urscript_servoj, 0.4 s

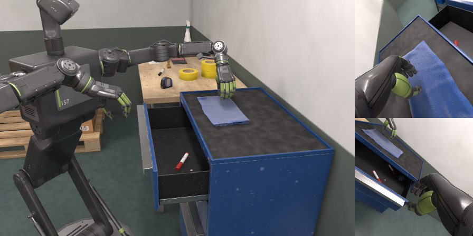R joints 104 42 -82 142 -113 64 -117, 332 -2 1119, 15 18 -97, 65 72 23, 25, tips 15 27 124, 21 67 125, 4 67 125, -12 67 121, -28 70 109. L joints 63 85 -55 68 117 -79 -63, 422 563 1030, 0 1 -100, -72 69 1, 32, tips 15 -23 124, 21 -70 125, 4 -70 125, -12 -71 122, -27 -73 109. Torso joints 445. Camera 1060 -658 1560, -53 73 -43, 81 59 0
servoj([1.8096, 0.7257, -1.4268, 2.4712, -1.9750, 1.1137, -2.0409]) # right
rq_move(189) # right
set_thumb([0.015, 0.027, 0.124]) # right
set_index([0.021, 0.067, 0.125]) # right
set_middle([0.004, 0.067, 0.125]) # right
set_ring([-0.012, 0.067, 0.121]) # right
set_little([-0.028, 0.070, 0.109]) # right
servoj([1.1035, 1.4845, -0.9557, 1.1911, 2.0356, -1.3809, -1.0927]) # left
rq_move(169) # left
set_thumb([0.015, -0.023, 0.124]) # left
set_index([0.021, -0.070, 0.125]) # left
set_middle([0.004, -0.070, 0.125]) # left
set_ring([-0.012, -0.071, 0.122]) # left
set_little([-0.027, -0.073, 0.109]) # left
set_torso([0.445])

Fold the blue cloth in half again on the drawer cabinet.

servoj([1.8085, 0.7262, -1.4275, 2.4690, -1.9751, 1.1124, -2.0435]) # right
set_thumb([0.015, 0.026, 0.124]) # right
set_ring([-0.013, 0.067, 0.122]) # right
servoj([0.9765, 1.6327, -1.0308, 1.0548, 2.3204, -1.3874, -1.4072]) # left
set_index([0.021, -0.071, 0.125]) # left
